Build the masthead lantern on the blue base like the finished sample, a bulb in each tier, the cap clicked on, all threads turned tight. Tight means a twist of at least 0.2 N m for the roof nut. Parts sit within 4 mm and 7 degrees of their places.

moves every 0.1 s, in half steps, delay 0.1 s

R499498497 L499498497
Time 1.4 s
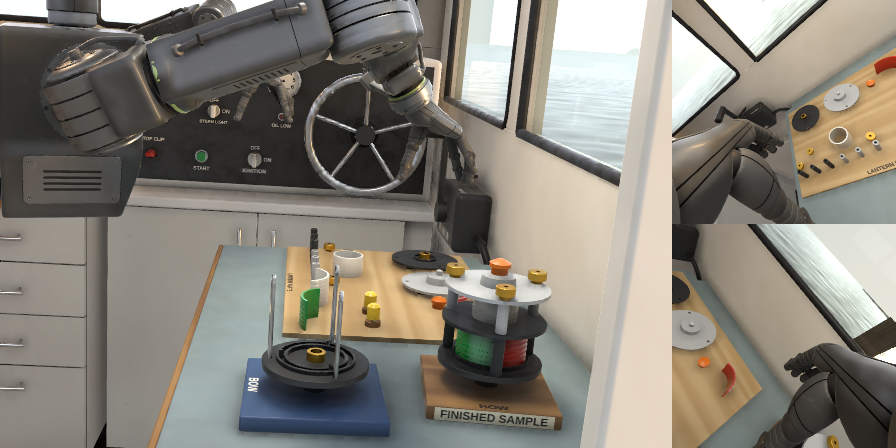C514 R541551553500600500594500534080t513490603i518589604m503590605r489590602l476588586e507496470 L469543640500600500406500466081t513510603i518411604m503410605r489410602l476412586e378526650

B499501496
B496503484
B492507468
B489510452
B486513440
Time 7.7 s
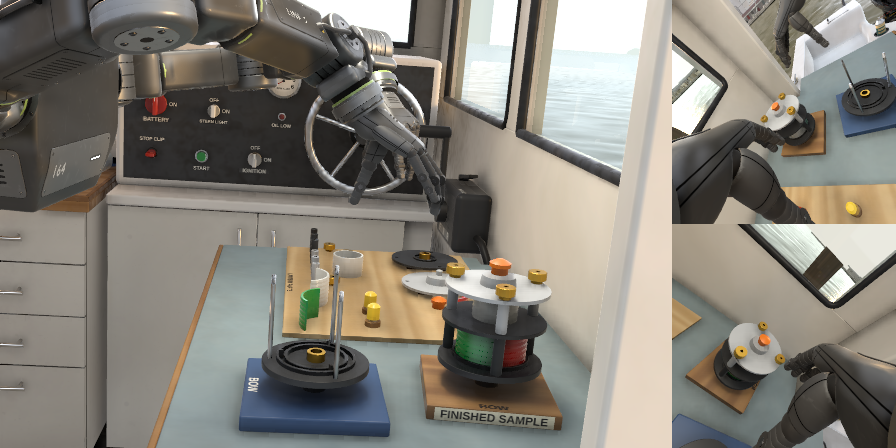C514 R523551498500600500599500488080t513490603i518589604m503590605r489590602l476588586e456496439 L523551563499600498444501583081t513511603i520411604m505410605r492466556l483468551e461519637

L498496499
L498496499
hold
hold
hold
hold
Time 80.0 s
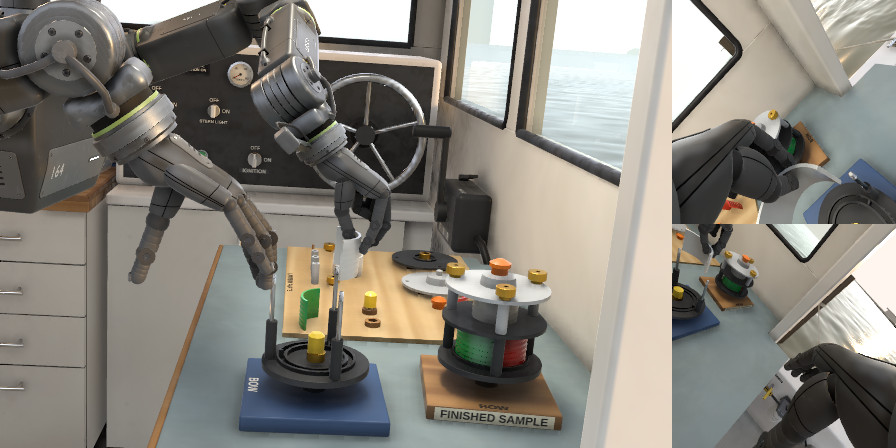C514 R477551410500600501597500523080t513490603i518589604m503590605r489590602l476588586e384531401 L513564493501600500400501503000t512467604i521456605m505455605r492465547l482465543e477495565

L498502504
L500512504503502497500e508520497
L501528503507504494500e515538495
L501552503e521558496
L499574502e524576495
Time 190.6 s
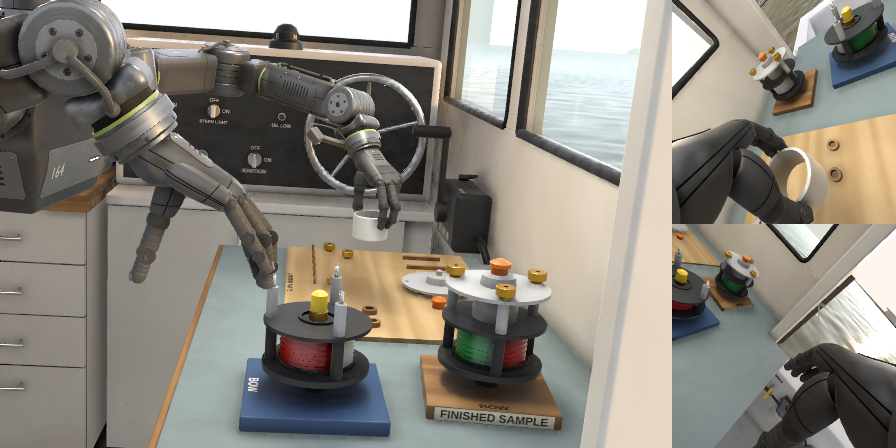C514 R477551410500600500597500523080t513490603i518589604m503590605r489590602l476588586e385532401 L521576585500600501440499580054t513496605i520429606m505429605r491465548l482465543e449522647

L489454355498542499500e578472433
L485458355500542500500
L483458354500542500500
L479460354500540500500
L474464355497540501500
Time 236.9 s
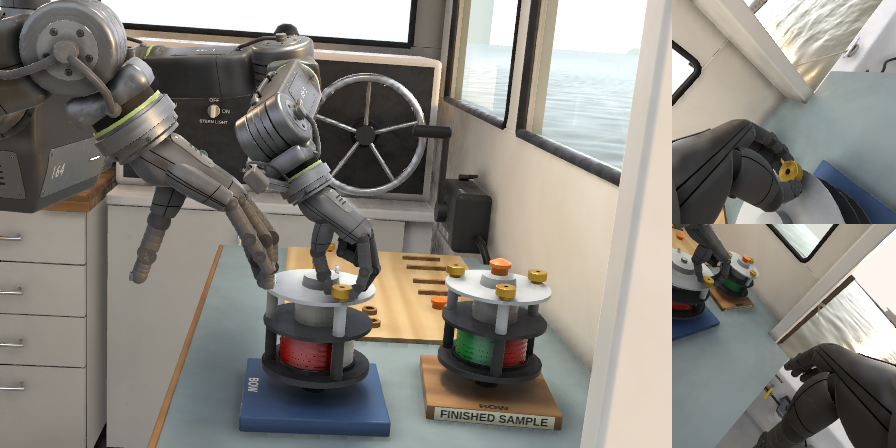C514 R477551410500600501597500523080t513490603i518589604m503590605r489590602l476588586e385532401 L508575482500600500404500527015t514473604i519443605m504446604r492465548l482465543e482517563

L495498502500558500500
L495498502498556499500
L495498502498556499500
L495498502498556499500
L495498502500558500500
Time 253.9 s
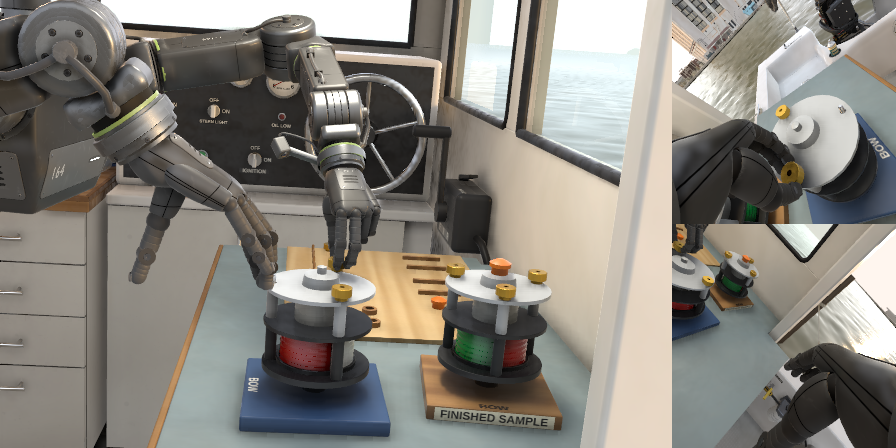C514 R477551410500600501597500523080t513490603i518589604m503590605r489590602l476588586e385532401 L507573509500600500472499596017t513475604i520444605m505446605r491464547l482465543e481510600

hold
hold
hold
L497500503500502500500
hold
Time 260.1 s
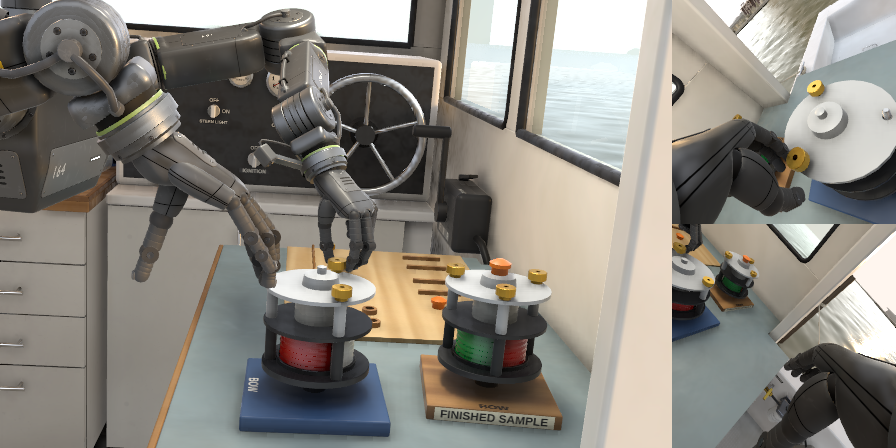C514 R478551411500600500597500523080t513490603i518589604m503590605r489590602l476588586e385532401 L507575512500600500425500566027t512480604i519437606m505442606r492466555l482467550e481506599

L531498463t501500500i500508499
L563498520i500502500
L547500565
L505500580i500499500e486496566
L464500545t491495500e490490535
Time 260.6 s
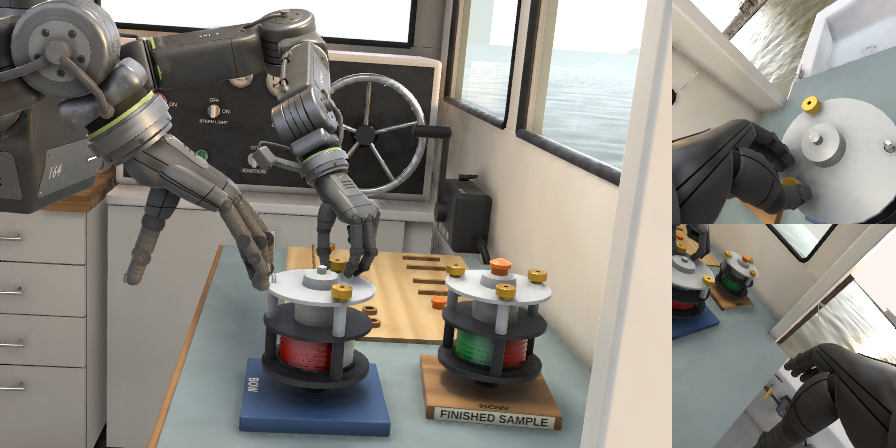C514 R476551409500600501597500523080t513490603i518589604m503590605r489590602l476588586e385532401 L509575506499600500425499567029t523484605i520443605m505442606r492466555l482467550e482508594

L430500486t494495499e501490483
L449500440t498499500e511496444
L487500423t499500500
L531498463i500508499
L563498520i500502500
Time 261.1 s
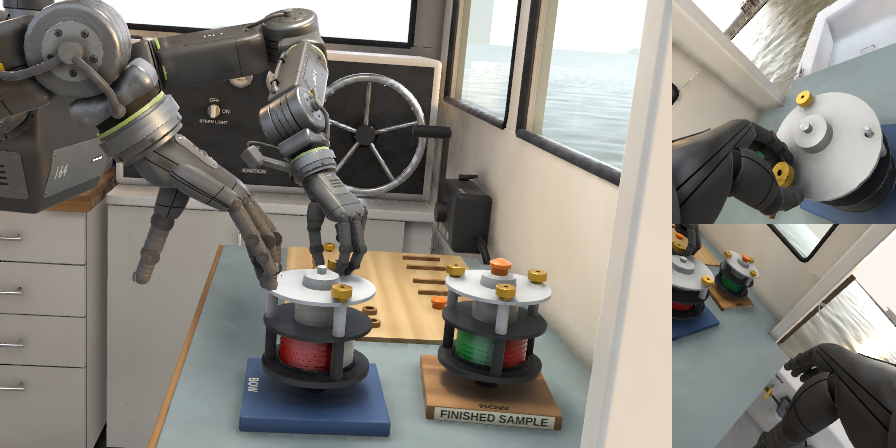C514 R477551410500600501597500523080t513490603i518589604m503590605r489590602l476588586e385532401 L504575505500600501425500566025t512479605i520441605m505441606r492466555l482467550e482507592

L547498565
L505500580i500499500
L463500543t492494499e491492533
L431500484t495495499e501490483
L449498440t499498499e509494441
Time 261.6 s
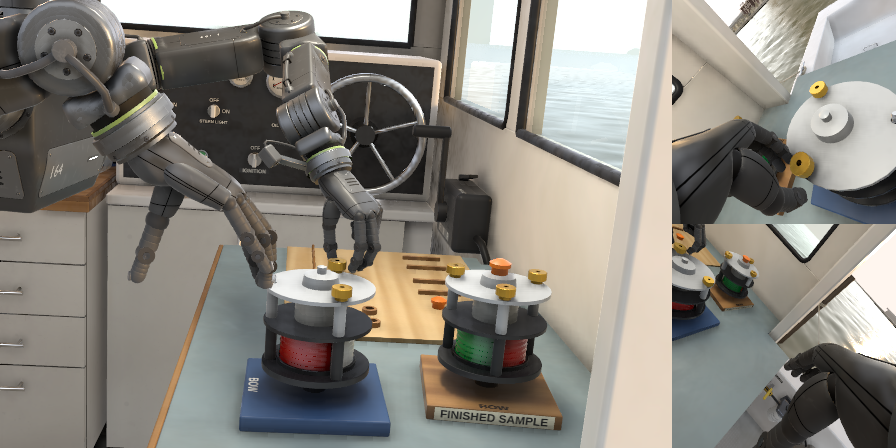C514 R477551411500600500597500523080t513490603i518589604m503590605r489590602l476588586e385532401 L509575513500600500425500566026t514481605i520442605m505442606r492466555l482467550e481508600

L487500423t499500500i501506500e513502427
L531498463i500508499
L563498520i500502500
L547500565
L505500580i500499500
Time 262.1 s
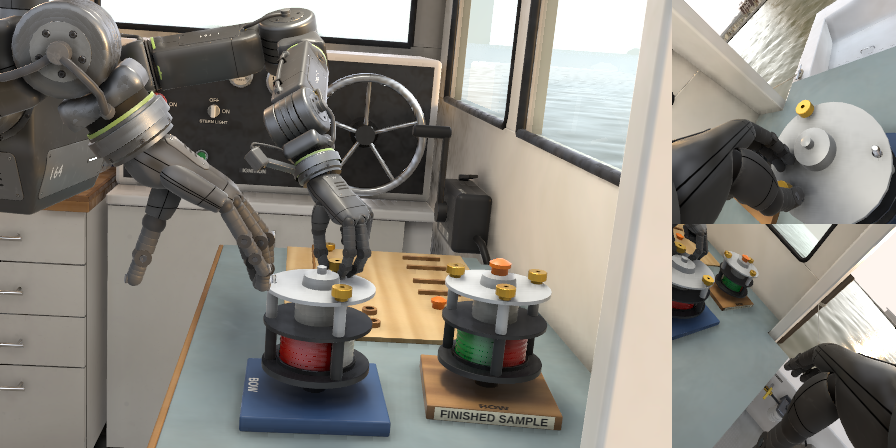C514 R476551409500600501597500523080t513490603i518589604m503590605r489590602l476588586e385532401 L507575504500600501425499567025t515481605i520443605m505442606r492466555l482467550e482507592

L463502543t492494500
L430500486t495495499e502492486
L451498462t499498500
L488498467
L512498488i500509499
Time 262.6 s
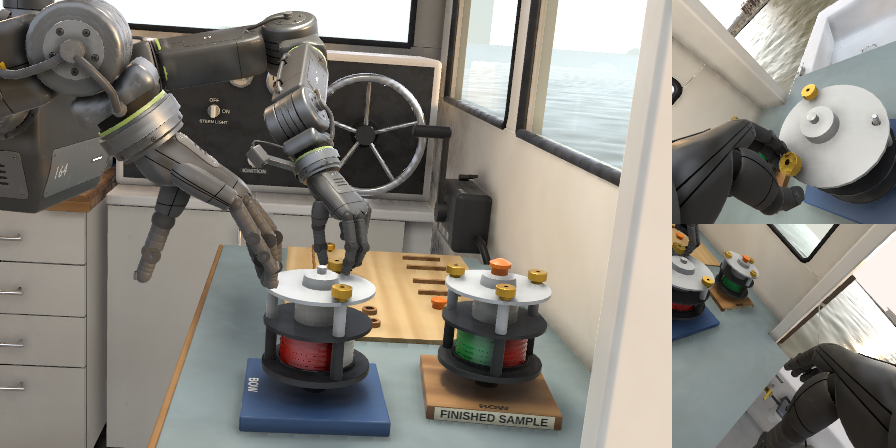C514 R478551410500600500597500523080t513490603i518589604m503590605r489590602l476588586e385532401 L505575510500600500425500566029t512479605i520435606m505439606r492466555l482467550e481507597

Li500503500m501506498
hold
Li500499500m500501499
hold
hold
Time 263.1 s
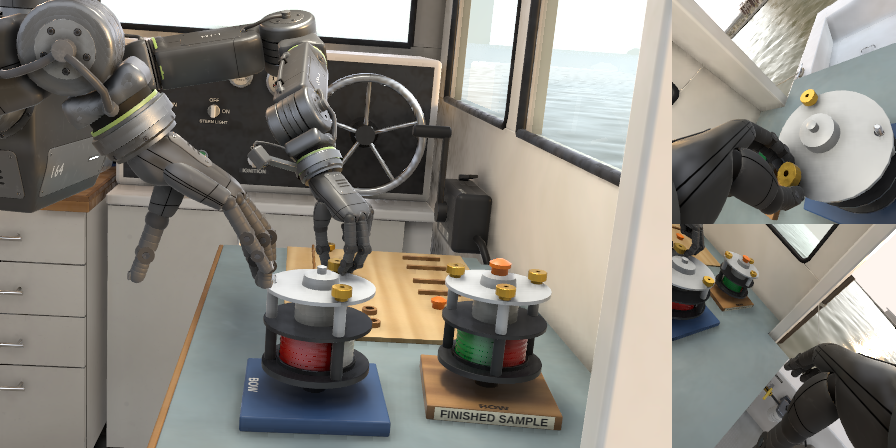C514 R477551410500600500597500523080t513490603i518589604m503590605r489590602l476588586e385532401 L506575509500600500425500566023t512479605i520443605m506443605r492466555l482467550e481507596

hold
hold
L497498477t500500499
L500496459
L523496481498500499500m500500501
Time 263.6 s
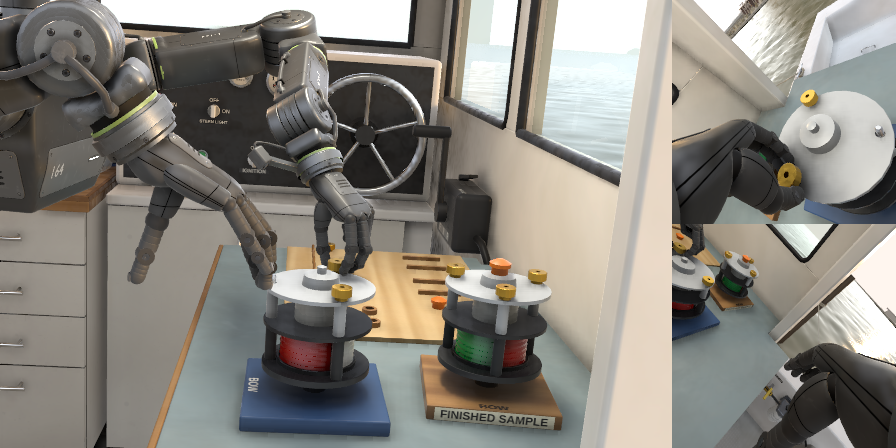C514 R477551410500600500597500523080t513490603i518589604m503590605r489590602l476588586e385532401 L506575507500600500425500567025t512480605i520442605m505443605r492466555l482467550e482508593

L543496527e497500518
L526498563t500494500
L491500574t496490499
L450500531t494487499
L429500477t499496499
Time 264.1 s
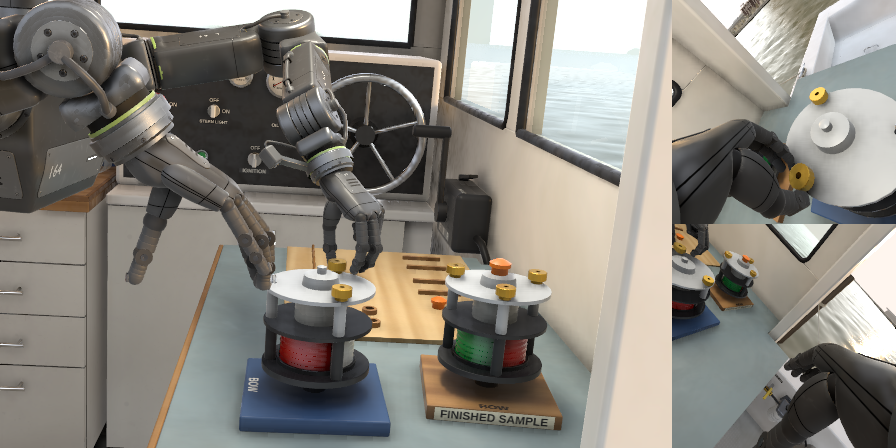C514 R477551410500600501597500523080t513490603i518589604m503590605r489590602l476588586e385532401 L510575510500600500425500566027t514482605i520442605m505442606r492466555l482467550e481508598

L455498436t500501500
L497500429i500508499e512502429
L539498473i500506499m501505498
L566498530i500501500
L540498571
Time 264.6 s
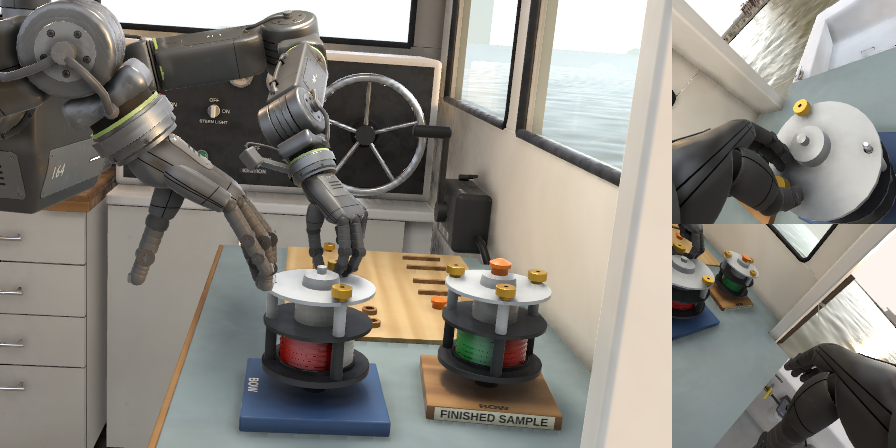C514 R476551409500600501597500523080t513490603i518589604m503590605r489590602l476588586e385532401 L506575503500600500425500567024t513479604i520443605m505442605r492466555l482467550e482508593

L497500579
L455502535t492493499
L430502475t496496499e504492476
L456498434t499499500
L494498426i501508499
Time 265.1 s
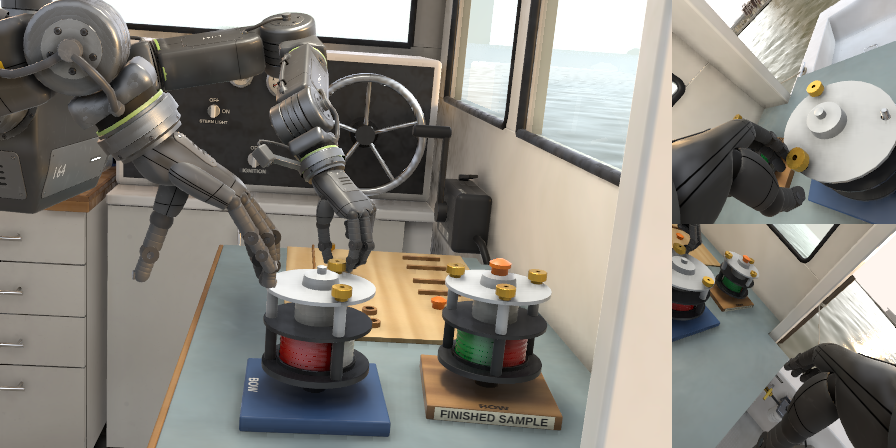C514 R478551411500600500597500523080t513490603i518589604m503590605r489590602l476588586e385532401 L506575512500600499425501566028t513479604i519435606m506443605r492466555l482467550e481508599

L538498472i500507499
L564498529i500501500
L540500571
L498502577e486496566
L456502533t492493499e493492523
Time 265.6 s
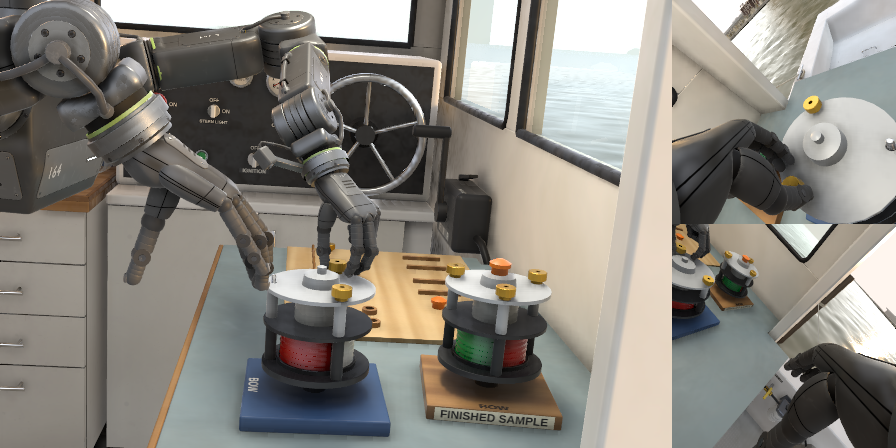C514 R476551409500600501597500523080t513490603i518589604m503590605r489590602l476588586e385532401 L509575507500600500425500567030t522485605i520443605m506442605r492466555l482467550e482508595

L430502475t496496499
L454498433t499499500
L494498426i501507499
L538498472i500506499
L565498531i500502500m500502500
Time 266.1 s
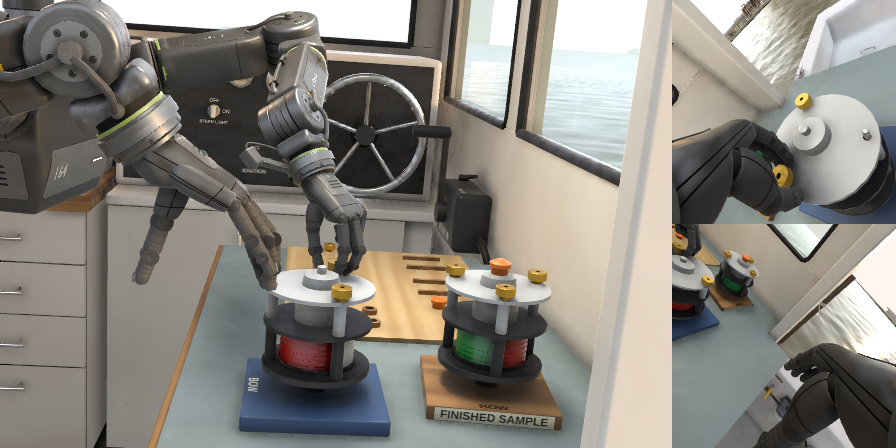C514 R477551410500600501597500523080t513490603i518589604m503590605r489590602l476588586e385532401 L504575504500600500425500566025t512479604i520442605m505441605r492466555l482467550e482508592

L540500571i499500500e490500554
L498500577i500499500
L456502533t489493499
L430500480t496496499
L458498461t499499500
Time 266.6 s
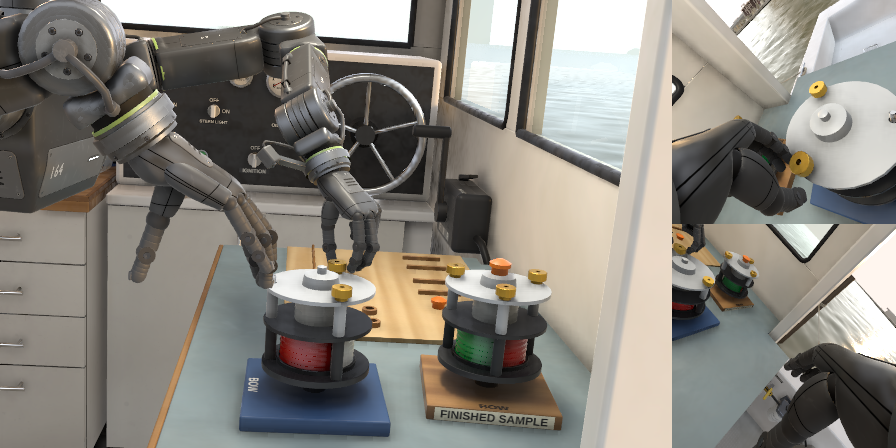C514 R477551411500600500597500523080t513490603i518589604m503590605r489590602l476588586e385532401 L508575513500600499425501566026t513480605i520441605m505442605r492466555l482467550e481508600

L495498472502496501500t500497500i500503499m500503500
L511498489500470500500t501496500i500500499m501502499e505498467
L516496502500444500500t501495500m501502499
L510498506500444500500t500496500m500500499
Lt500497500
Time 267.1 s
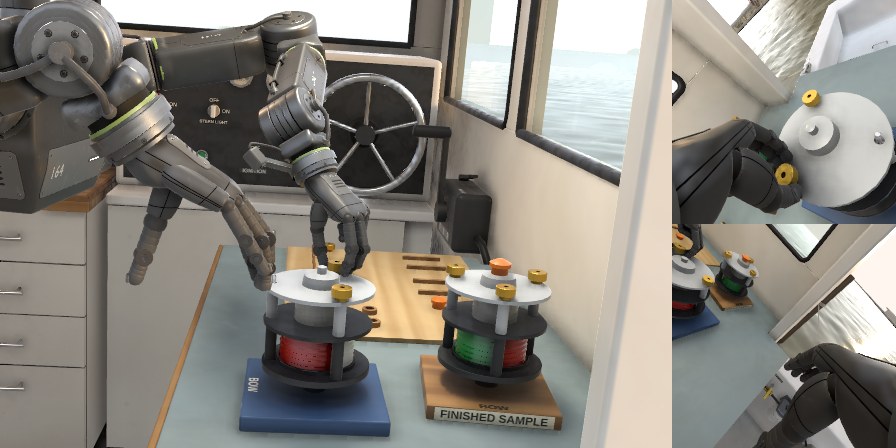C514 R476551410500600501597500523080t513490603i518589604m503590605r489590602l476588586e385532401 L506575508500600500416500554024t513475605i520436605m505440606r492466555l482467550e482508593

Lt500495499i499503500m500504499
Lt501485495i499508499m500508498r500500498l500500498
Lt503476490i499512498m499512496l501500498
Lt503475489i499511497m499510496r500500497
Lt503475490i499509498m499511496l501499498
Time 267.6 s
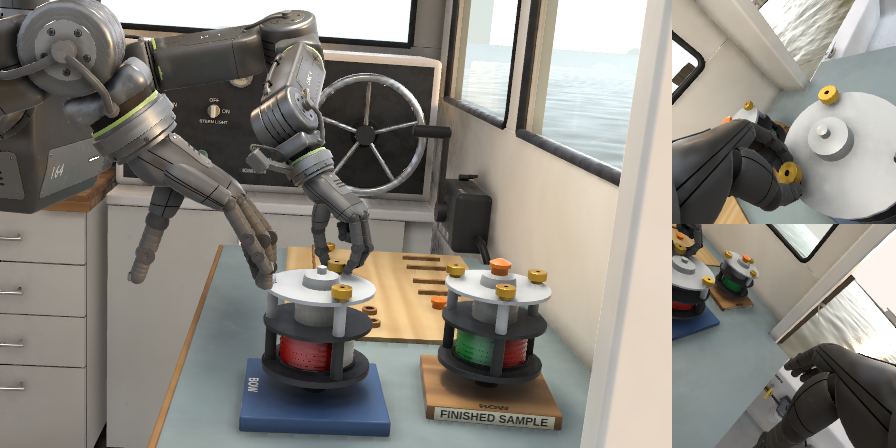C514 R477551410500600501597500523080t513490603i518589604m503590605r489590602l476588586e385532401 L506575509500600500410500543017t512474604i519443604m505445604r492466554l482467549e482508591

L503498499498500499500r500500498
Lr500500498l500500498
Lt503475489i499507498r500500498l500500498
Lt503474489m501508496r500500498
L500498500500502500500
L499498502500516500500r500500498l500500498
L497498501500532500500
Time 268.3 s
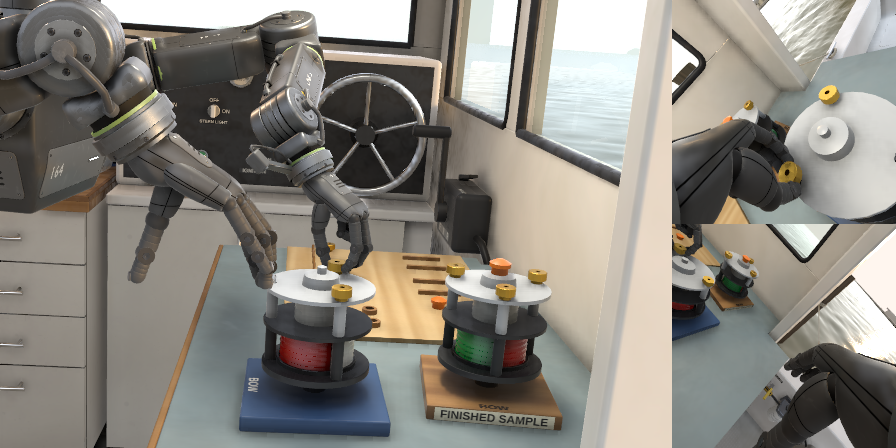C514 R477551410500600500597500523080t513490603i518589604m503590605r489590602l476588586e385532401 L506575509500600500410500543016t512474604i519444604m505446604r492466550l482466545e482508591

L497498501500546500500
L497498503500554500500r500499499l500499499e494498530
L495498502499558497500
L495498502499558497500t500476490i500509498r500499499
L496498500498558499500
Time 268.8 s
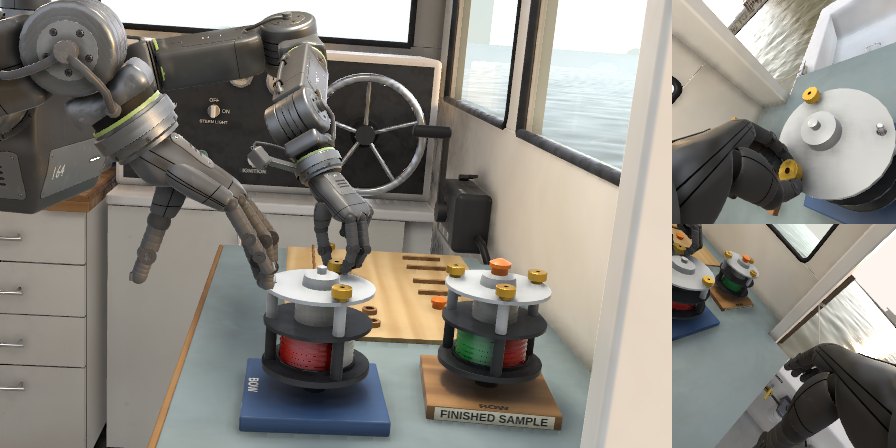C514 R477551410500600500597500523080t513490603i518589604m503590605r489590602l476588586e385532401 L506575509500600500426500567016t515472604i519442604m505446604r492465548l482466543e482508596

L496498500498558499500
L496498500498558499500t498478490i499511497m499510496r499499499
L496498500498558499500
L496498500500558500500
L496496500500558500500
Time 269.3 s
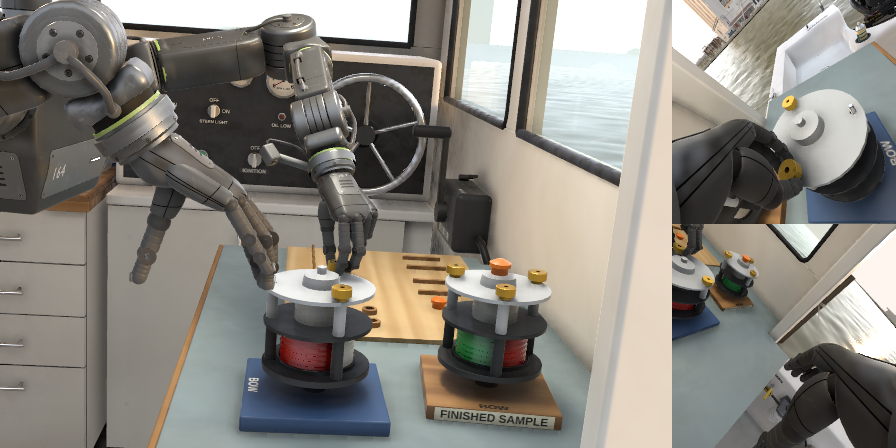C514 R477551410500600501597500523080t513490603i518589604m503590605r489590602l476588586e385532401 L506575509500600500458500591015t515471604i520441605m504446604r491464547l482465543e481509600

L496496500498548499500
L496496500498538499500t496479491l500499500
L494498500498528499500
L494496500498524499500e503514497
L494498500498522499500t494480491
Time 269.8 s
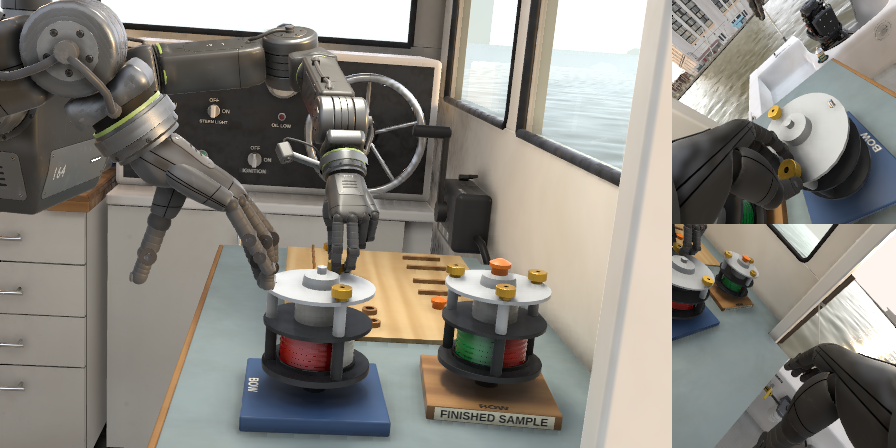C514 R477551410500600501597500523080t513490603i518589604m503590605r489590602l476588586e385532401 L507575509500600500481500598014t516471604i520441605m503446604r491464547l481465543e481514601

L494496500500522500500
L494498500500522500500
L494496500500520500500
L493498501500520500500t493480491m502510496
L493496501500520500500
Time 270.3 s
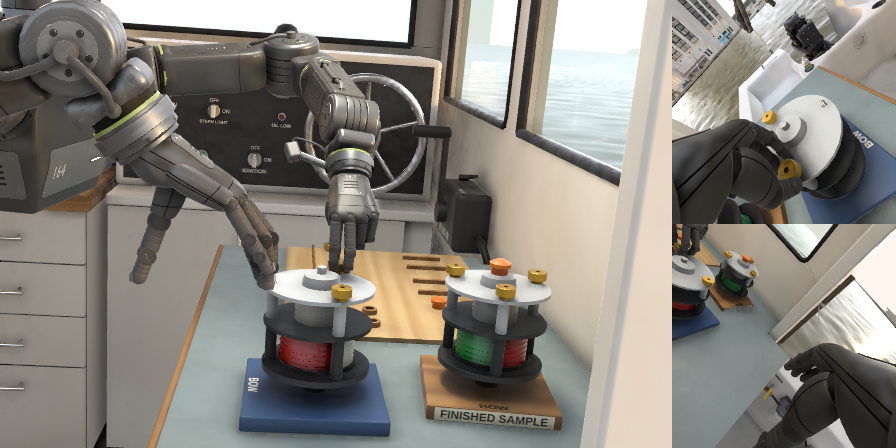C514 R477551410500600501597500523080t513490603i518589604m503590605r489590602l476588586e385532401 L507575509500600500492500600014t516471604i520441605m503446604r491464547l481465543e482516601

L493496501500522500500
L493498501498522499500
L493498501498522499500
L493498501498520499500t493480491i498512496m502510496
L491498501500520500500
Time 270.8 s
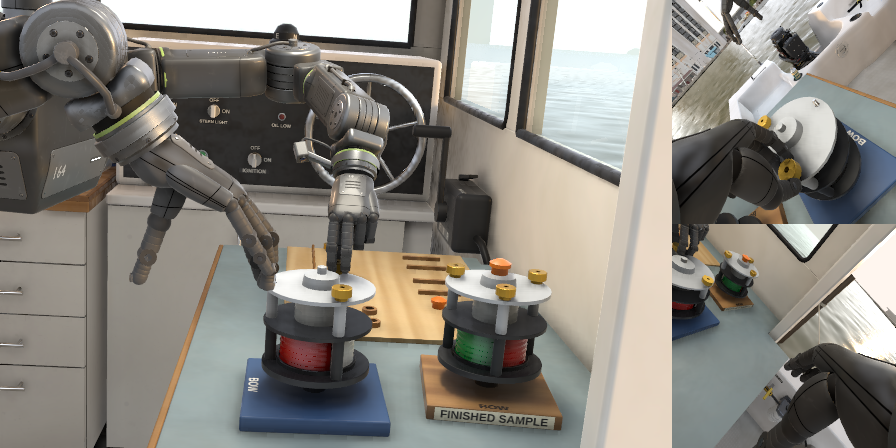C514 R477551410500600501597500523080t513490603i518589604m503590605r489590602l476588586e385532401 L507575509501600500504500600015t514471604i520441605m504446604r491464547l481465543e482519601

L491498501500520500500
L493498501500522500500
L492498503500522500500
L492498503500522500500
L492498503500522500500
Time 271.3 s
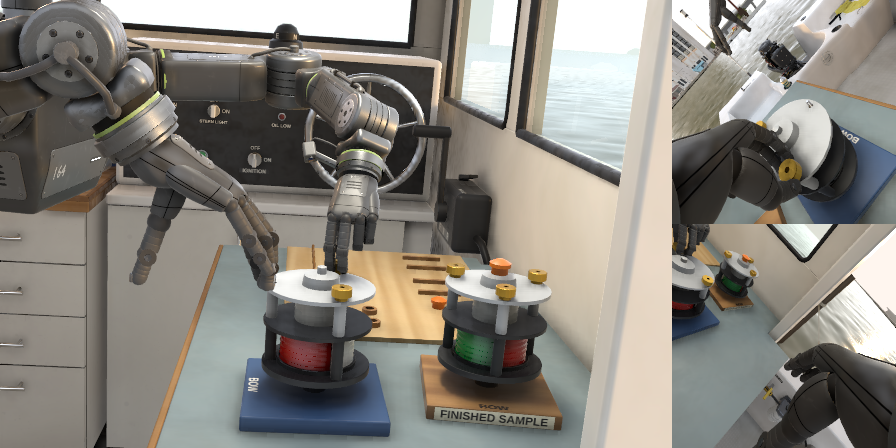C514 R477551410500600501597500523080t513490603i518589604m503590605r489590602l476588586e385532401 L507575509501600500516500599015t512472604i520441604m505446604r491464547l481465543e483522600

L494498504500494500500t501484493i498513496m500509496
Lt507485495i498514496m500509496
Lt513487495i498510498m499508497
hold
hold
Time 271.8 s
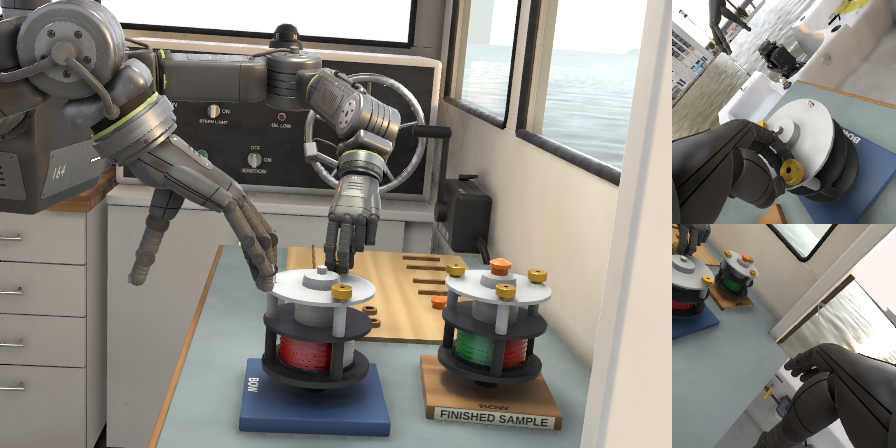C514 R477551410500600501597500523080t513490603i518589604m503590605r489590602l476588586e384532401 L508575509501600500514500599002t502461599i521443605m505449604r491464547l481465543e483522599

L491496505t512491497i498509498m500506497l500501500
L490496504t510503502i498504499m501500499r500500501l501502502
L488498504t510517505i499499500m501493501r501502506l501502505
Lt509521505i499497500m501490501r501501505l501502506
Lt512522504i499497500m501490501
L494498504t509515501m501493501r500500502l500500503
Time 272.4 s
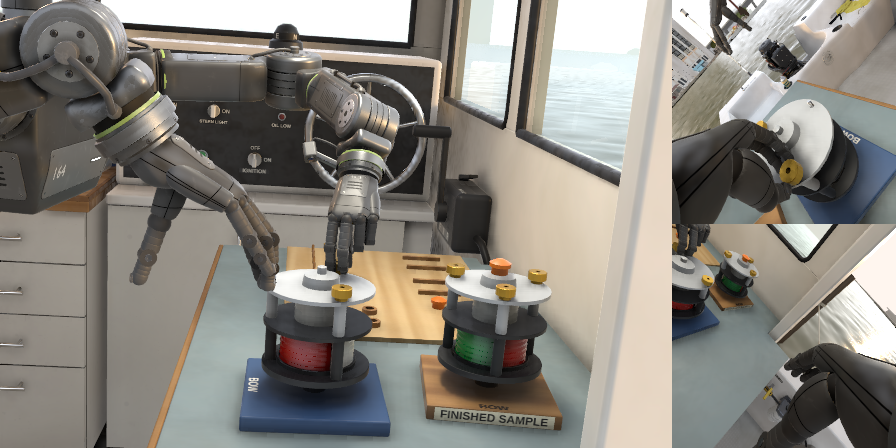C514 R477551410500600501597500523080t513490603i518589604m503590605r489590602l476588586e385532401 L507575509500600500514500599019t507473603i520441605m505443605r492466551l482467547e483522600

Lt503505500m500498500
Lt500499500m500501500r500500502
Lt498497500
Lr500500502
L497494503t499499500
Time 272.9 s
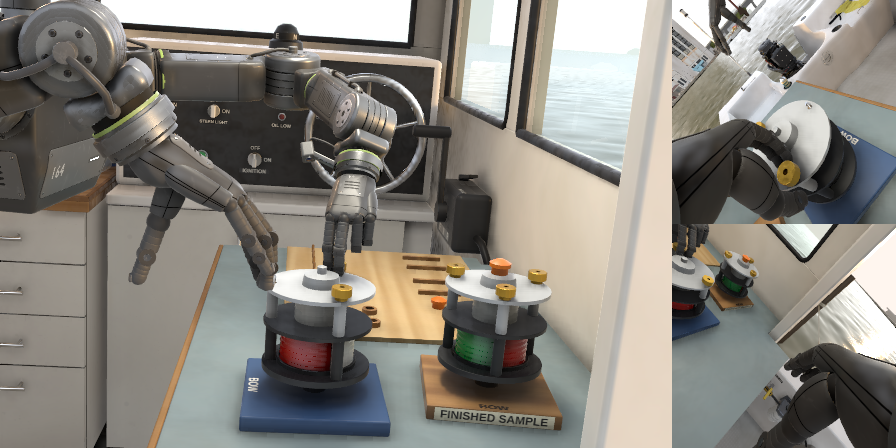C514 R477551410500600501597500523080t513490603i518589604m503590605r489590602l476588586e385532401 L507575509500600500514500599032t513483604i519439605m506438605r492466554l482467550e483522599

L497476503
L499460508t500501500m500499500
L505456530500494500500t500501500
L514464560500486500500e483476551
L523478596500476500500e474484578
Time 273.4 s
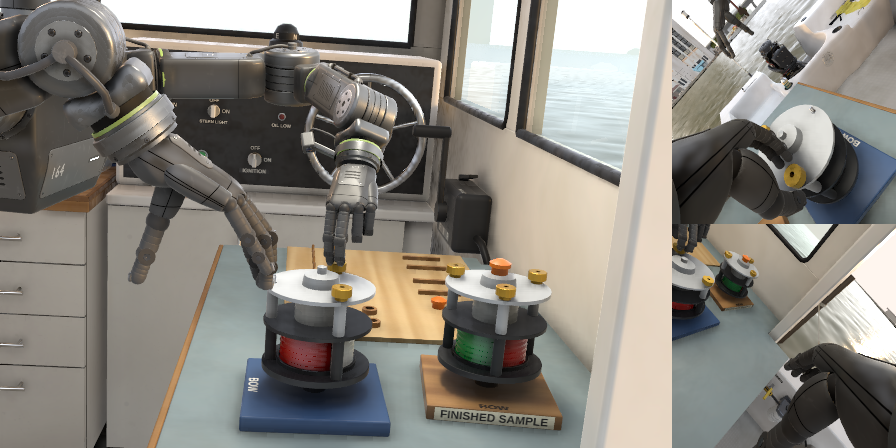C514 R477551410500600501597500523080t513490603i518589604m503590605r489590602l476588586e385532401 L507571510501600500514500599033t513483604i519439605m506438605r492466555l482467550e482520600

L529492627500470500500e459486602
L531502648500464500500e451498612
L532510657500460500500e441504614
L529514659500456500500e431504614
L526520660499454502500e428508604
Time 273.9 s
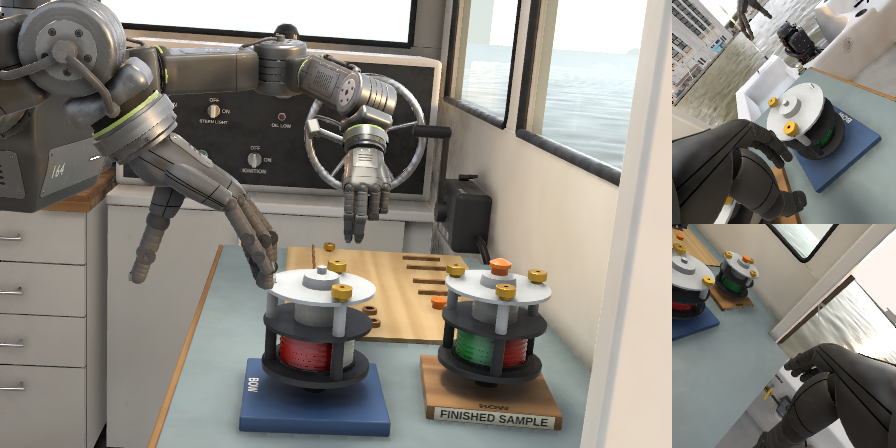C514 R477551410500600501597500523080t513490603i518589604m503590605r489590602l476588586e385532401 L512569532501600500495500600033t513484604i519438605m506438605r492466555l482467550e475518619

L522522661500452500500e422510599
L520522660499450502500e418510592
L515524662502448501500
L513524661502446501500
L508526662502446501500
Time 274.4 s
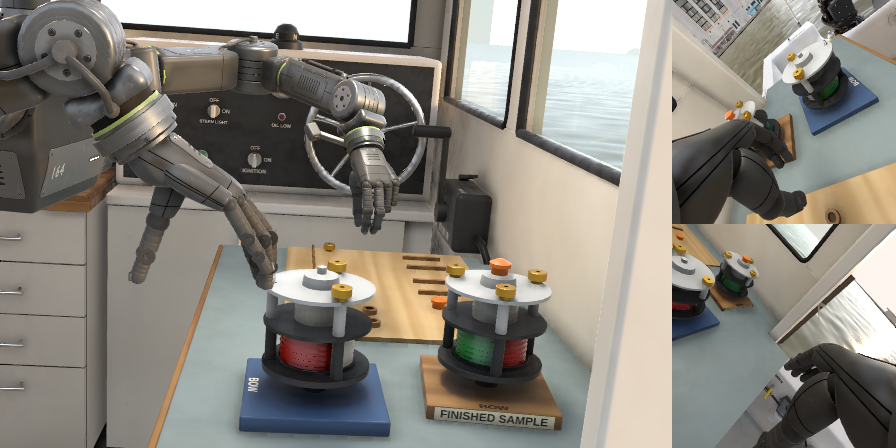C514 R477551410500600501597500523080t513490603i518589604m503590605r489590602l476588586e385532401 L517573562501600499464501593033t513484604i519438605m506438605r492466555l482467550e460520638

L505528660500446500500
L502528661500446500500
L498530660500446500500
L494530660502446501500
L491532661502446501500
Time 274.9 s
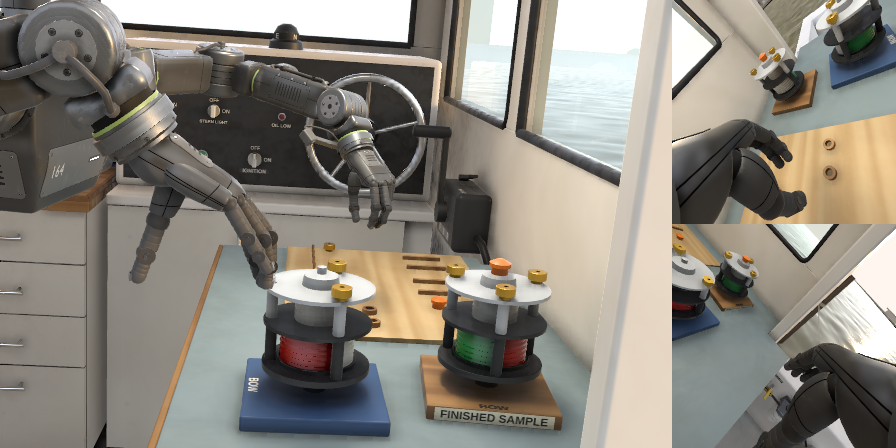C514 R477551410500600501597500523080t513490603i518589604m503590605r489590602l476588586e385532401 L518579592500600499434501575033t513484604i519438605m506438605r492466555l482467550e443524650

L487532660502446501500
L485534661500446500500
L481534659500446500500
L477536659502448501500
L474536656502450501500
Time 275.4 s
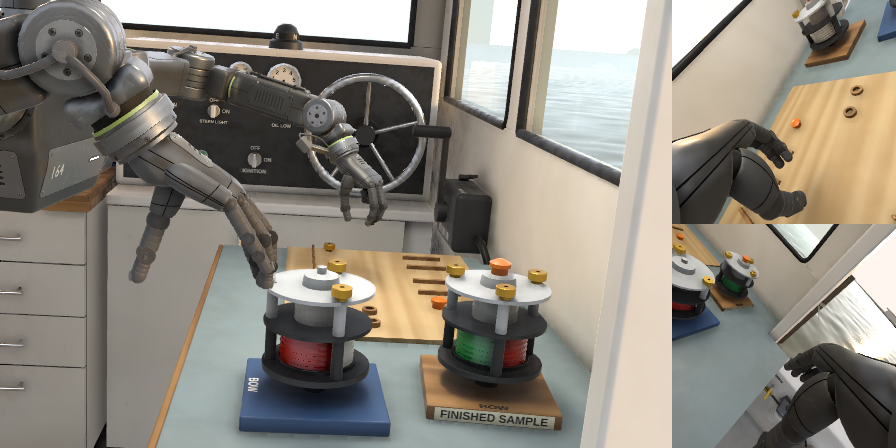C514 R477551410500600501597500523080t513490603i518589604m503590605r489590602l476588586e385532401 L516586624500600499410501545033t513484604i519438605m506438605r492466555l482467550e425527657

L470538654502450501500
L468538654501452498500
L464542654500454500500e462508503
L463544651500456500500e471508501
L461548644502460501500e482508501
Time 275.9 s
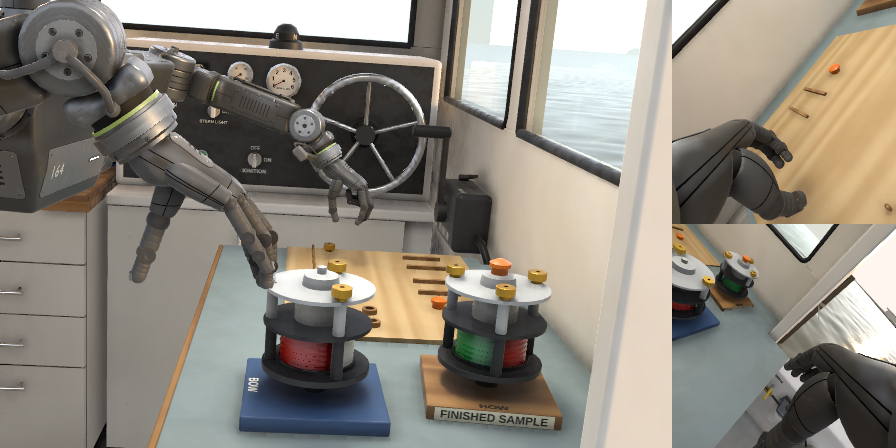C514 R477551410500600500597500523080t513490603i518589604m503590605r489590602l476588586e385532401 L512592651500600499402500517033t513484604i519438605m506438605r492466555l482467550e418527658

L464548623502466501500e492506499
L471546596503474499500
L481532561
hold
L495508513502496501500
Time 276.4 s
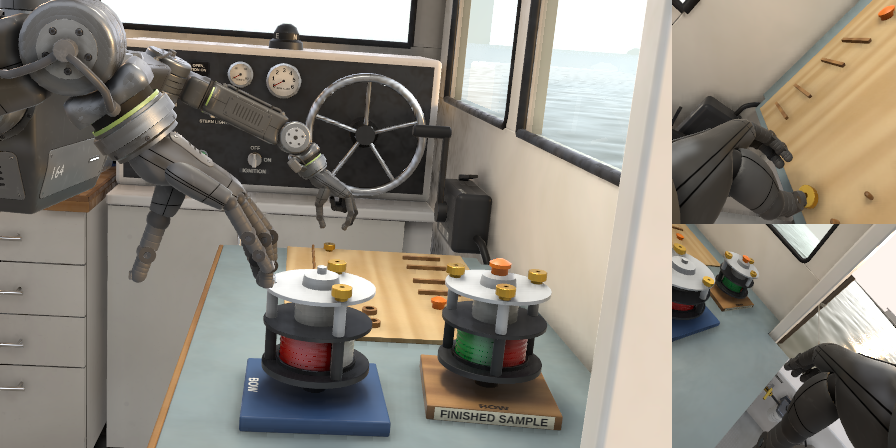C514 R477551410500600500597500523080t513490603i518589604m503590605r489590602l476588586e385532401 L506601673500600499400500496033t513484604i519438605m506438605r492466555l482467550e416528658

hold
hold
hold
L496514498
L494530498
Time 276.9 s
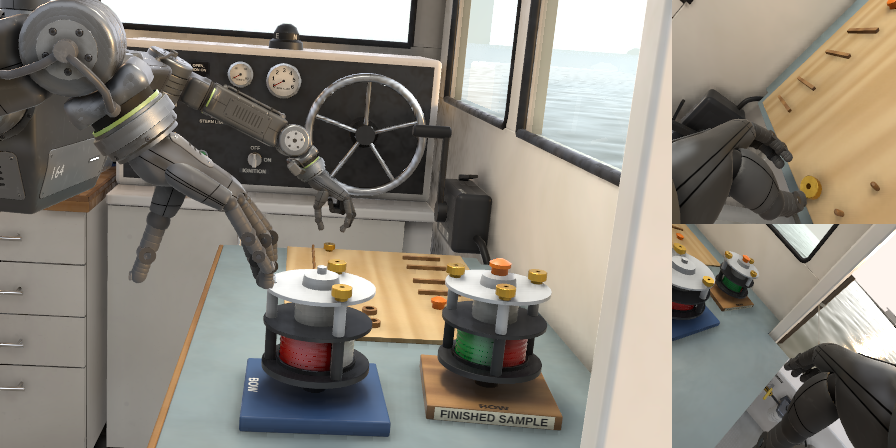C514 R477551410500600500597500523080t513490603i518589604m503590605r489590602l476588586e385532401 L505602675500600500400500494033t513484604i519438605m506438605r492466555l482467550e416528658

L494542498
L494544498t500498500i500502500m500502500
L496540498t500495500i500504500m500505500
L496534498501498498500
Lt500496500i500504500m500505500
